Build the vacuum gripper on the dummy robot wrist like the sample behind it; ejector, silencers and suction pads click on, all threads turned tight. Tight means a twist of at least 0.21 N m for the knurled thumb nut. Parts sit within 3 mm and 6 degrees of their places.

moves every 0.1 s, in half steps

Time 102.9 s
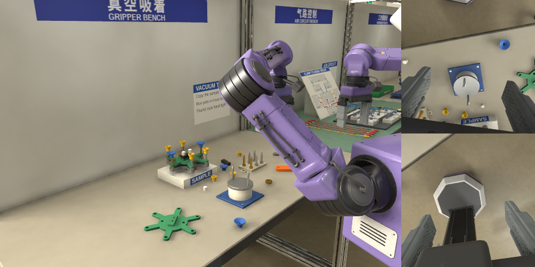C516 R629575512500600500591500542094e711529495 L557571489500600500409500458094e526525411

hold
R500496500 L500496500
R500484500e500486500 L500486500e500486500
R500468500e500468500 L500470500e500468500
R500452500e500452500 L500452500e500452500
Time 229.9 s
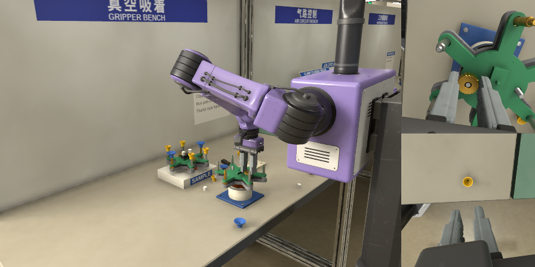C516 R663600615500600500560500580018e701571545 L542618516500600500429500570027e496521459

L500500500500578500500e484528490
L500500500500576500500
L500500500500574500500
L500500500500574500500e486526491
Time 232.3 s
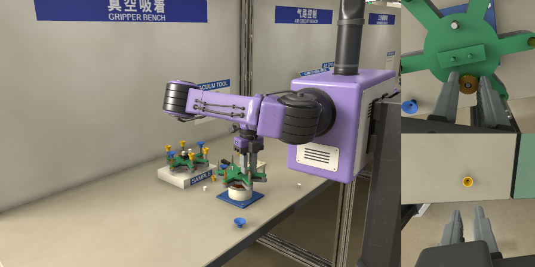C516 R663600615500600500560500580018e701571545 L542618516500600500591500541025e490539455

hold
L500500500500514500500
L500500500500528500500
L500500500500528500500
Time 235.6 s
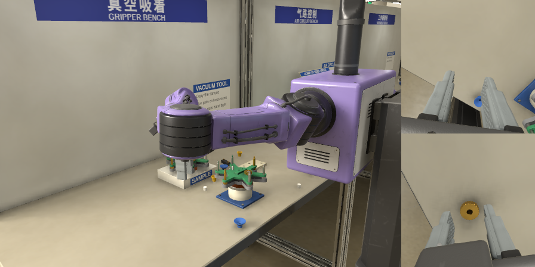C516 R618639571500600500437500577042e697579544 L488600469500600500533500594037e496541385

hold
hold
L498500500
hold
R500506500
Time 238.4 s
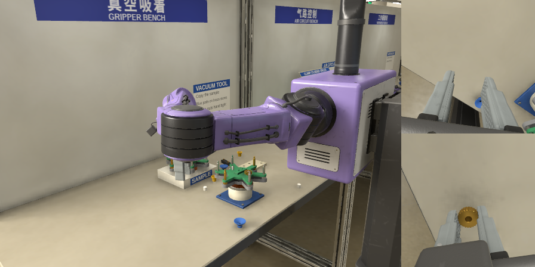C516 R615637571500600500432500573026e695565559 L487600468500600500531500595037e496541385

R399446485500414500500
R396452479500410500500
R396454470500408500500
R398454461500408500500
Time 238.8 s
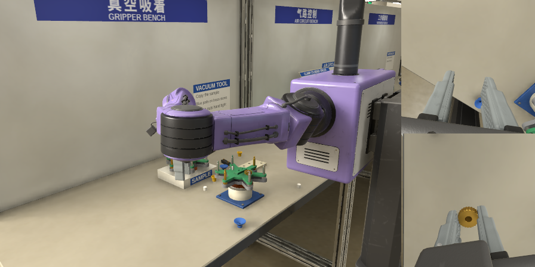C516 R597627568500600500404500529026e676545580 L487600468500600499531500595037e496541385

R397452454498406502500
R401452445498406502500e363414531
R407452438498406502500e374436517
R416450430498406502500e388452508
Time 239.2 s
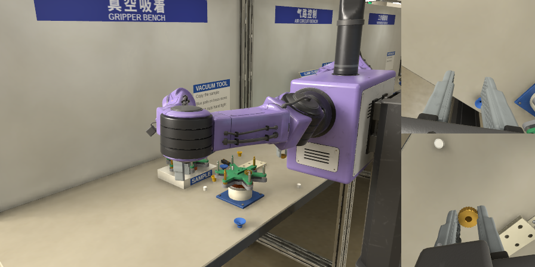C516 R582620560501600501402501479026e652528587 L487600468500600500531500595037e496541385

R424446421498406502500e398458501
R424446425498406502500e401464494
R416446434498406502500e402472490
R408450442498404502500e401480486
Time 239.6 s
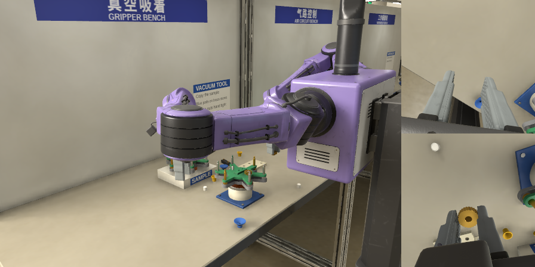C516 R571612550501600500421501438026e635522587 L487600468500600500531500595037e496541385

R400454449498404502500e401490484
R396464448498406502500e398500481
R394474450500406502500e394512478
R392490447500406502500
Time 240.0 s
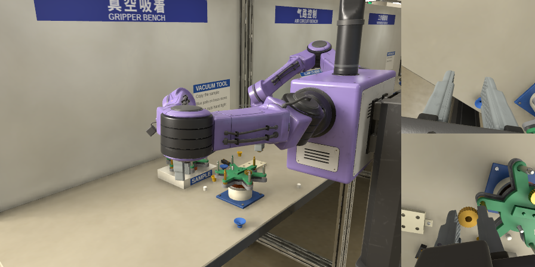C516 R556606541501600500463500407026e619521584 L487600468500600500531500595037e496541385

R392502449500406502500
R392516449498406502500
R398528452498408502500
R416538462498420502500e422562472
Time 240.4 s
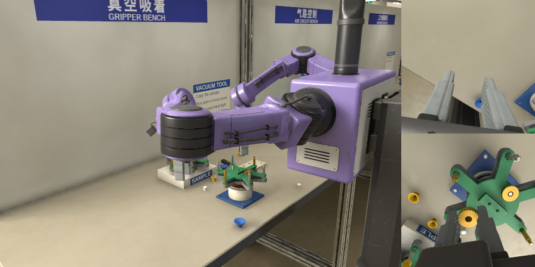C516 R537607532501600500520500402026e601526579 L487600468500600500531500595037e496541385

R438544473500434502500
R464534486500458502500
hold
hold
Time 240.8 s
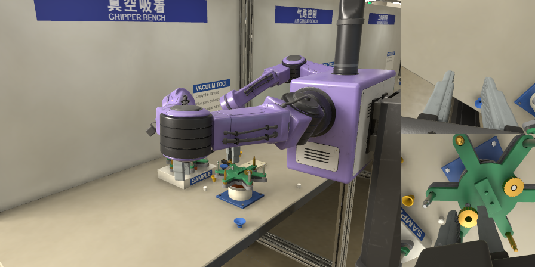C516 R529612528501600500546499411026e594533576 L487600468500600500531500595037e496541385

R500502502500498502500
hold
hold
hold
R500506500
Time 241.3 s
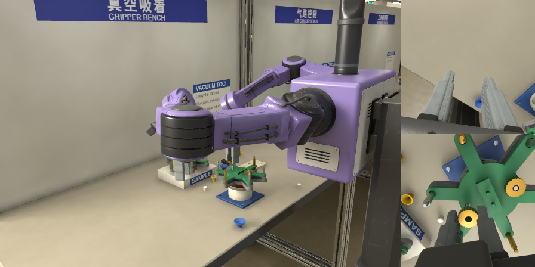C516 R529613528500600500548500412026e594534576 L487600468500600500531500595037e496541385

R502512500
R502518500
R500518500
R500520500
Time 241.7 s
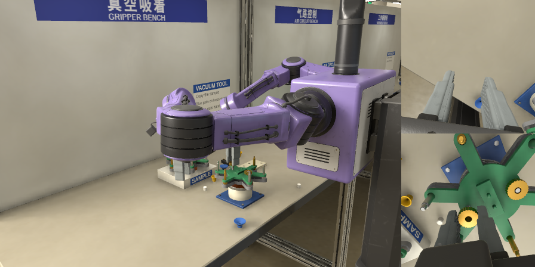C516 R529615528500600500548500412026e594535576 L487600468500600500531500595037e496541385

R500518500
hold
hold
R500502500
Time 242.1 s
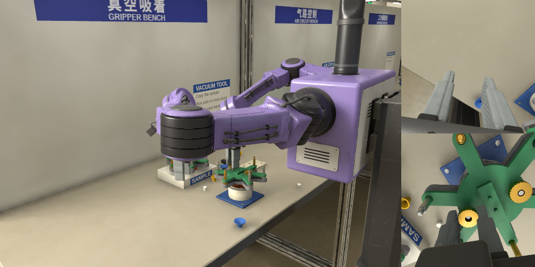C516 R529617528500600500548500412025e593536576 L487600468500600500531500595037e496541385

hold
hold
R500502500500544500500e497490495
R500502500500590500500
R500502500500630500500e495462487
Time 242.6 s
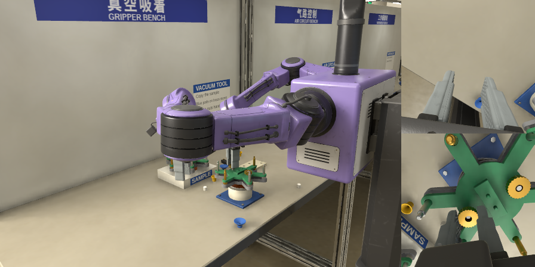C516 R529617528500600500531500405025e593535575 L487600468500600500531500595037e496541385

R500502500500646500500
R500502500500650500500e490454478
R500502500500652498500
R500502500500652498500e490452471
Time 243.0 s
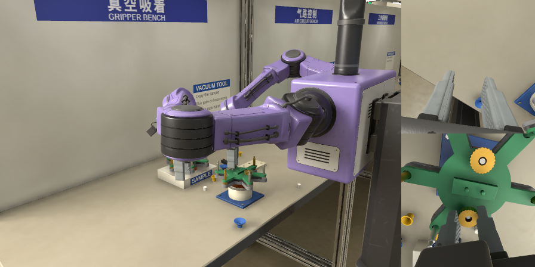C516 R529617528500600500453499412025e592527572 L487600468500600500531500595037e496541385

R500502500500652498500
R500502500500652500500
R500500500500652500500e488448461
R500500500500650500500
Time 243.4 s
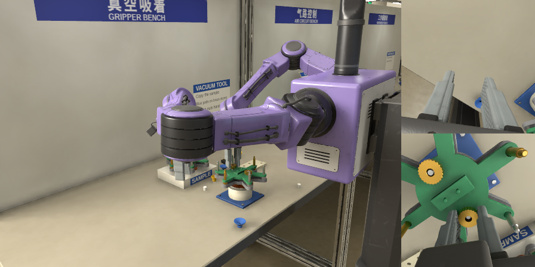C516 R529617528499600499403499475025e590519566 L487600468500600500531500595037e496541385

R500500500500650498500
R500500500500650498500e487450446
R500500500500652498500
R500500500500652498500
